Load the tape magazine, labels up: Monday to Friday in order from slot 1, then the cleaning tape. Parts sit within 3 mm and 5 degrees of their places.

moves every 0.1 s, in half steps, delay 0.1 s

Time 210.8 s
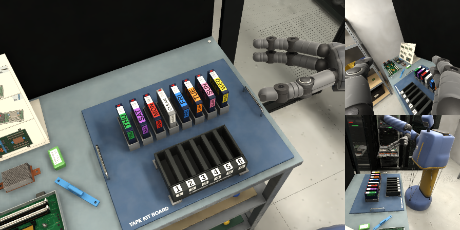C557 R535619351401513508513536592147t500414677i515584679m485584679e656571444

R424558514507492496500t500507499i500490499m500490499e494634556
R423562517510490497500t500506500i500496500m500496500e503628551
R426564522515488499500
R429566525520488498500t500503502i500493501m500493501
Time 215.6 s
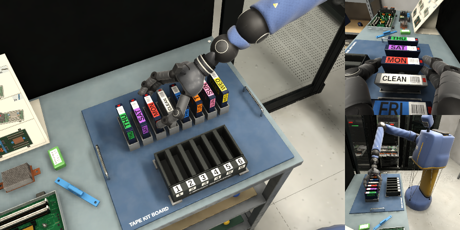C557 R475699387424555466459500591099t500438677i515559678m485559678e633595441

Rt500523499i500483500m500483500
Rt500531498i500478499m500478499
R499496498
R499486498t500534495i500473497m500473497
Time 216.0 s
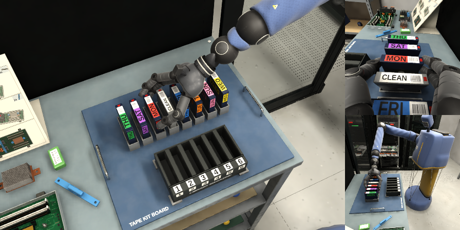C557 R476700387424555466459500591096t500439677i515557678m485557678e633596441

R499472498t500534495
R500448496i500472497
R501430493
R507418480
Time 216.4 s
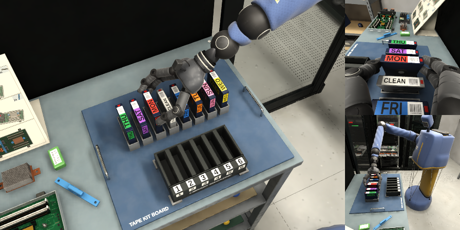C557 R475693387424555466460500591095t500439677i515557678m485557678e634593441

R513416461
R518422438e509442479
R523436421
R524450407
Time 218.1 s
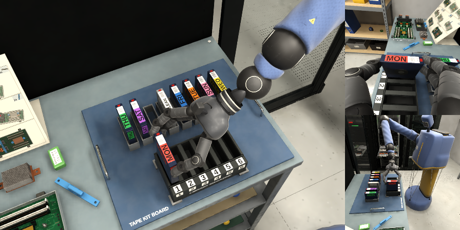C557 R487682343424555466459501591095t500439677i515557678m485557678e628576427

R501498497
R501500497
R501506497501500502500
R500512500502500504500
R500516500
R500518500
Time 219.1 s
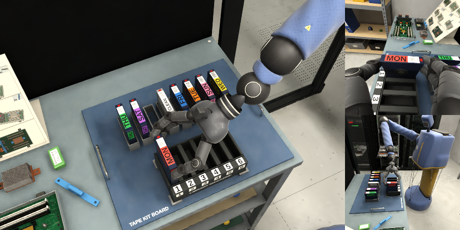C557 R487687343423554466459499591095t500439677i515557678m485557678e627580429

R498552496
R499552498e481532499
R499550498
R499544498
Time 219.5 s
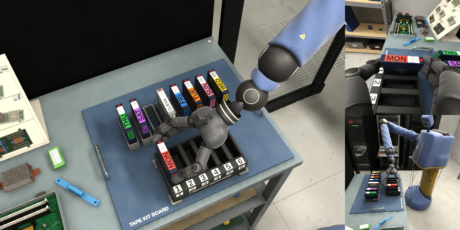C557 R487694343423554466459499591095t500439676i515557678m485557678e625585429

R501536497
R501528497
hold
hold
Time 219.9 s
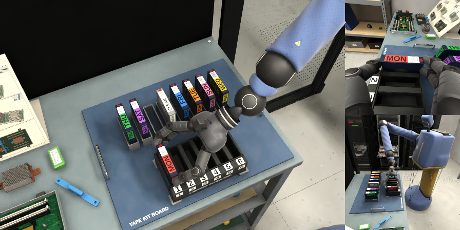C557 R487699343423554466459499591095t500439676i515557678m485557678e623589430

R501510497t500525498i500479498m500479498
R501504497t500509500i500493500m500493500
R501500497t500499500i500501500m500501500
R501498497t500498500i500502500m500502500
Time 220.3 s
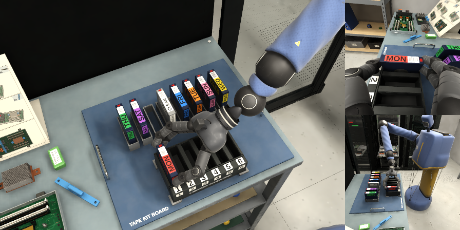C557 R487699343423554466459500591097t500438676i515557678m485557678e623589430

R500496496t500497500i500503500m500503500
R500494496t500497500i500504500m500504500
R501484497t500491500i500511500m500511500
R502470499t500493500i500509500
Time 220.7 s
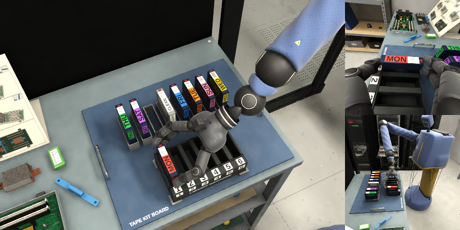C557 R487699343423555466459499591105t500434676i515561678m485561678e623588429

R504452507t500496500m500507500
R507440521m500502500
R517440548e546458518
R525448571e559466529
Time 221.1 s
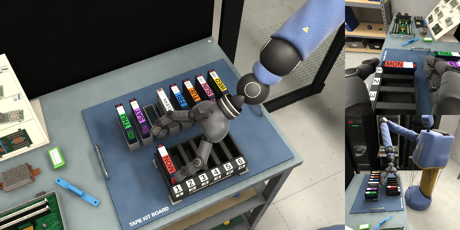C557 R488689346423555466459499591118t500429676i515569678m485569678e627582430

R530462588
R533478598
R532490601
R531496599501500497500
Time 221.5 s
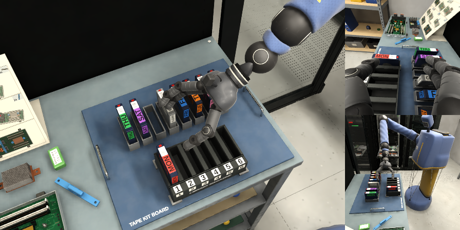C557 R494682363423555466459499591118t500429676i515569678m485569678e641577438

R533502598e558506539
R533504598e558510539
R531508595e555518538
R529512587e548520533
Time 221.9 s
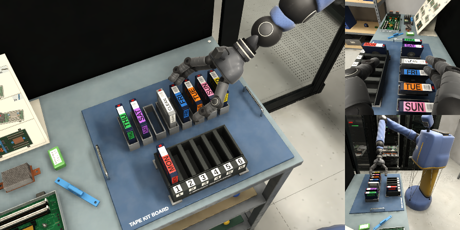C557 R501683387424555466459500591118t500429676i515569678m485569678e654577447

R522514565e534520525
R514512542e521516518
R506508519e508514511
R501504506e501510506
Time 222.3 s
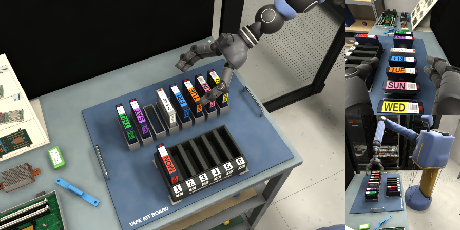C557 R506686400424555466459500591118t500429676i515569678m485569678e662580452

Re499508503
hold
hold
hold
R498510496
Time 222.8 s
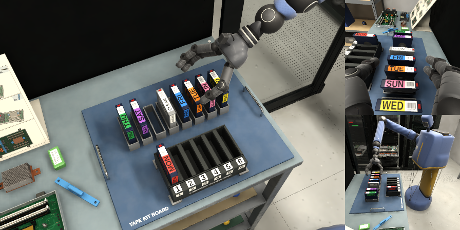C557 R506686401424556466459500591118t500429676i515569678m485569678e663581452

R498524496500502500500
R498542496
R500550496t500506500i500496500m500496500
R501548497t500513500i500488500m500488500
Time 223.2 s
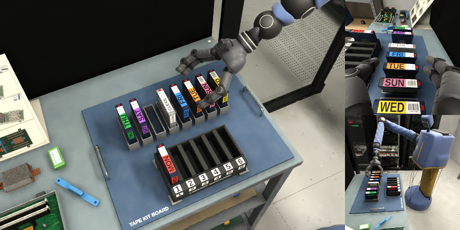C557 R505693400424556467460500592118t500429676i515569678m485569678e661584453

R501540497i500488500
R501526497t500508500i500488500m500488500e489524504
R499514498t500497500i500499500m500500501e491512500
R498506496t500509501i500491500m500492500
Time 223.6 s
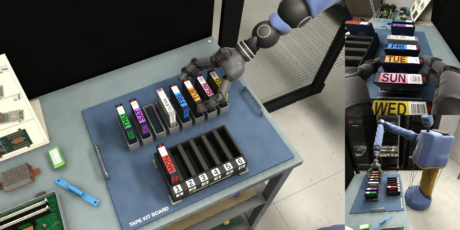C557 R506700400424555467460500592099t500438676i515559678m485559678e659590455

Rt500523500i500483500m500483500
Rt500530498i500478499m500478498
R501498497i500478499
R501486497500500500500t500534495i500472497m500473497
R501470497
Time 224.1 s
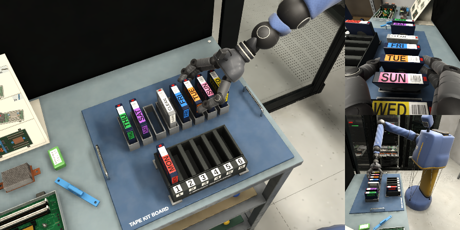C557 R505701400424555467460500592096t500439677i515557678m485557678e658590454

R498444496
R499426494
R503408485e519446485
R505404472e519440481
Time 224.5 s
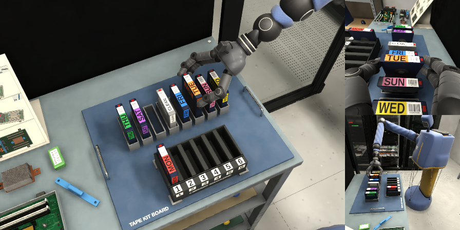C557 R505691400424555467460500592095t500439677i515557678m485557678e661584453

R504408448e510442476
R501424427e499450473
R493444408e480460468
R486462398e463472466
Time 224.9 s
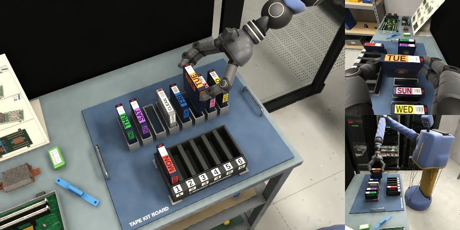C557 R506673391424555467460500592095t500439677i515557678m485557678e664571448

R476484397e447486465
R469500396e435498465
R463520399e426512465
R463530404e424520464
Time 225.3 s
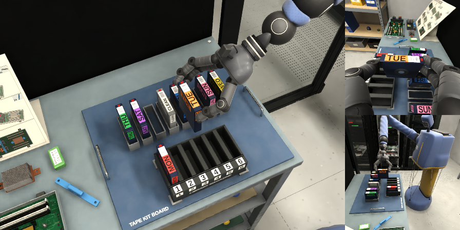C557 R502670370424556467460500592095t500439677i515557678m485557678e654566440

R472540411e427528467
R480544417e435530472
R490540440
R497532461
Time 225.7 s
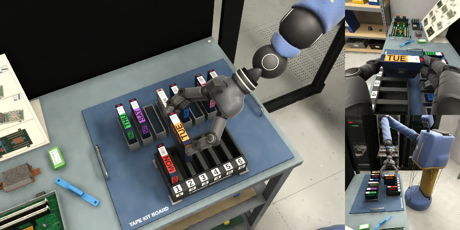C557 R496678352424556467460500592095t500439677i515557678m485557678e639570432

R501520481
R502508492
hold
R501498497
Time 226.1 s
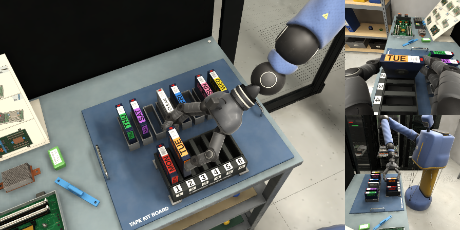C557 R495683347424555467460500592095t500439677i515557678m485557678e634573431

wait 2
R502504499
R503512501499500503500
R502516499
R501518497
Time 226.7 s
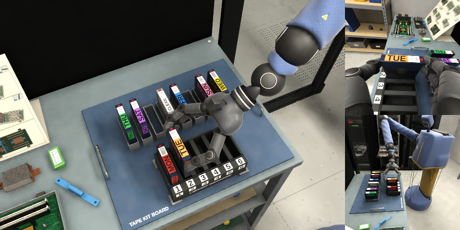C557 R496684347423555467460500592095t500439677i515557678m485557678e634575431

R501522497
R501528497
R499534498
R499546498e483532502
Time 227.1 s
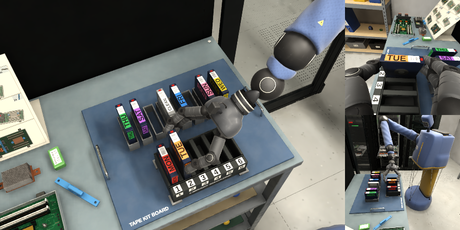C557 R496688347423554466460500592095t500439676i515557678m485557678e633578433

R499548498e483532502
R499548498e484534504
R501544497e484534504
R501542497e486532503
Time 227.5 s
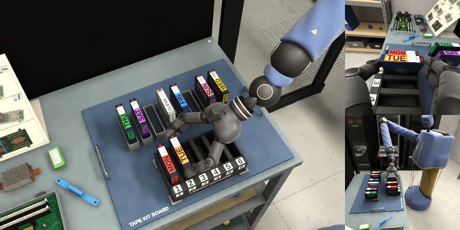C557 R496695347423554466460500592095t500439676i515557678m485557678e630583433

R501534497
R501524497
hold
R501516497
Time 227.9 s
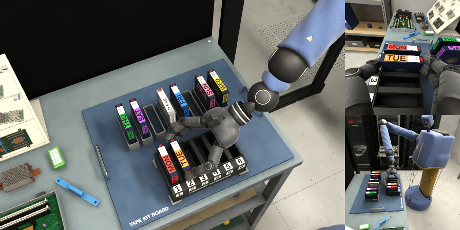C557 R496700347422553466460500592095t500439676i515557678m485557678e629587434

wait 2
R501510497t500517500i500486500m500486500
R501502497t500501500i500500501m500500501
R501500497t500499500i500501500m500501500
R500498496t500498500i500503500m500503500
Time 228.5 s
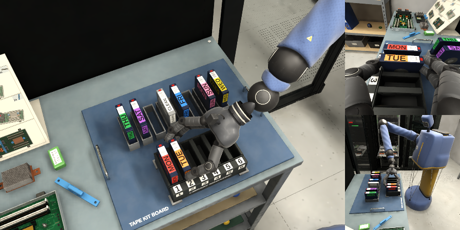C557 R496700347423554466460500592097t500438676i515558678m485558678e629587434

R500496496t500497500i500503500m500503500
R501492497t500493500i500508500m500508500
R501480497t500491500i500510500m500510500
R502466499t500494501
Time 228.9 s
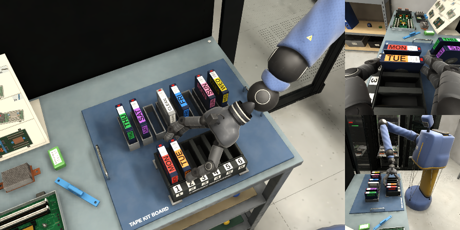C557 R496700347423554466460500592103t500435676i515561678m485561678e629586434

R508448510t500498501i500504500
R517438527t500501500e542456511
R529440557e562458526
R541452583e578468539
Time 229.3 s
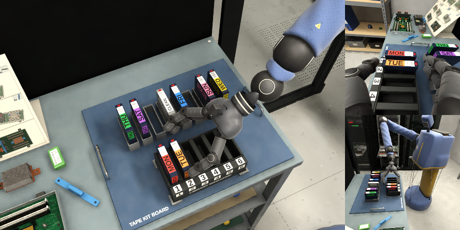C557 R497692349423554466460500592119t500428677i515569678m485569679e635579434

R548468597501498497500e586484549
R551482602e587494551
R549490603e585500547
R548496601501500497500
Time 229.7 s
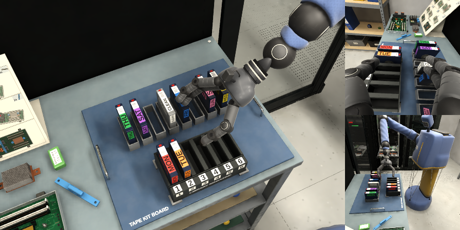C557 R507683369424555466459500591118t500429677i515569678m485570678e652573443

R550500600
R550504600e578510539
R550510600
R546510593
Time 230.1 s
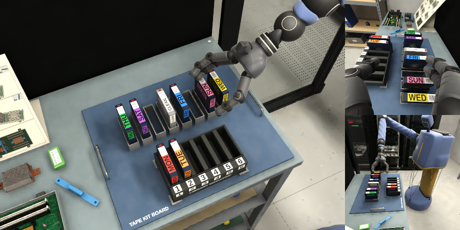C557 R517683391424556466459500591118t500429677i515569678m485570678e669574452

R537512576501500497500
R525512550
R512510526
R504506507
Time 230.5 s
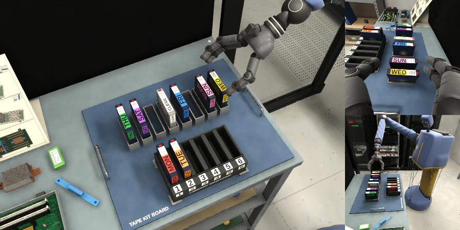C557 R525685407425556466459500591118t500429677i515570678m485570678e680577457

R500502500
hold
hold
hold
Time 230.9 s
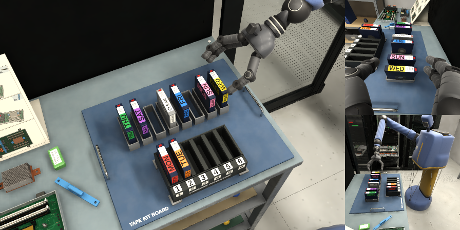C557 R526687409425557466459500591118t500429677i515569678m485570678e681578458

R500508496e494506501
R498522496e489514504
R498538496e484528509
R499548498t500505500i500496500m500497500e484538513
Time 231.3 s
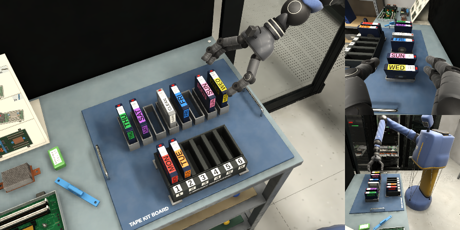C557 R526690409425557466459500591118t500429677i515569678m485570678e680578458

R501548497t500512500i500488500m500489500e486538512
R501540497e487532509
R501526497t500508500i500488500m500489500
R499514498t500495500i500501500m500501500
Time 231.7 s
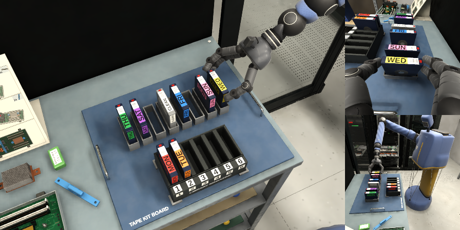C557 R526699409425557466459501591100t500438676i515560678m485560678e677585460

R499506498t500506501i500492500m500494500
Rt500520500i500484500m500485500
Rt500531498i500476499m500477499
R500494496
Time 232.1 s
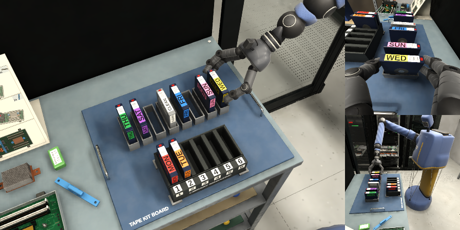C557 R526701409425557466459500591097t500439677i515558678m485558678e676586460

R500482496t500533496i500471497m500473497
R498464496
R499436498
R501416493e524452485
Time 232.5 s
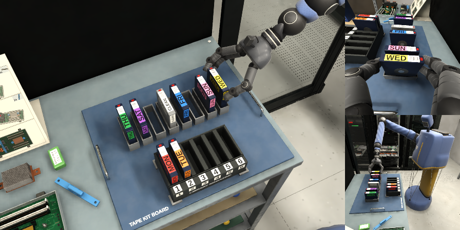C557 R525697409425557466459500591096t500439677i515557678m485557678e677584460

R503400480e524440478
R501396461e521438475
R495402437e507440471
R488422415e487448468
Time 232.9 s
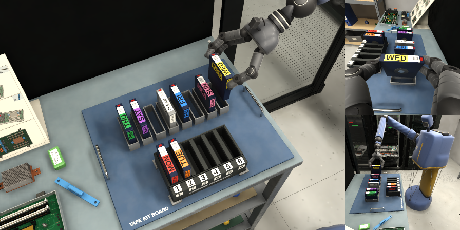C557 R526676404425557467460500591095t500439677i515557678m485557678e682572455

R475446400e464462467
R463468395e442474465
R453492393e425490466
R448508396e414502467
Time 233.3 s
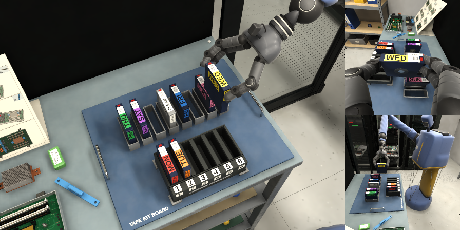C557 R520667384425557467460500591095t500439677i515557678m485557678e675562447

R444522401e407514467
R445532403e404522466
R451544406e405530468
R458548411e413532470
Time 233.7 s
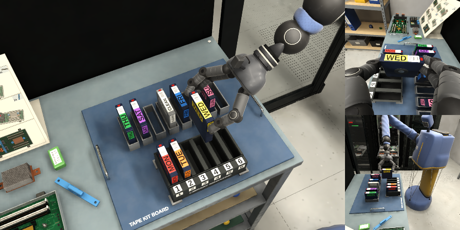C557 R510672366425557467459500591095t500439677i515557678m485557678e656563439

R474544432
R488536452
R498522476
R501512490
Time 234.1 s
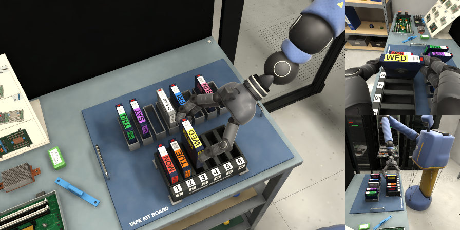C557 R504682351425557467459500591095t500439677i515557678m485557678e642568433

hold
hold
hold
R501506497501500502500
R504514498
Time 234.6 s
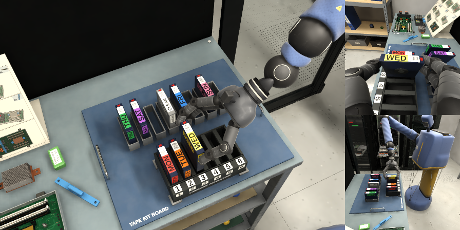C557 R504683351425557467459500591095t500439677i515557678m485557678e641570433

R504518498
R499516498
R498522496
R500528496
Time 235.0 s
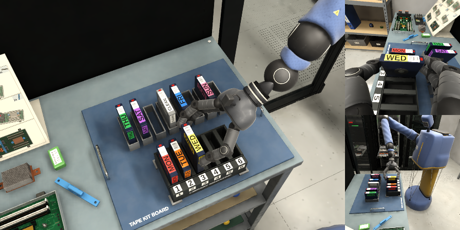C557 R505687351424556467459500591095t500439677i515557678m485557678e640572435

R501534497e488526507
R502546499e483534507
R499550498e481540506
R499550498e483538507
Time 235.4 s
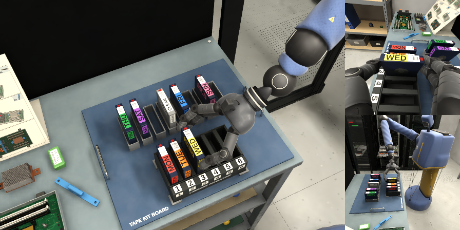C557 R505691351424556467459499591095t500439677i515557678m485557678e638576435

R499546498e485534506
R501542497e485532506
R501536497e486528503
R501526497e490520503
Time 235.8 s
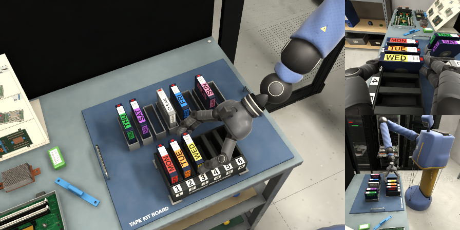C557 R504699351424556466459500591095t500439677i515556678m485556678e635582437

R501518497e494514501
Re493512499
hold
hold
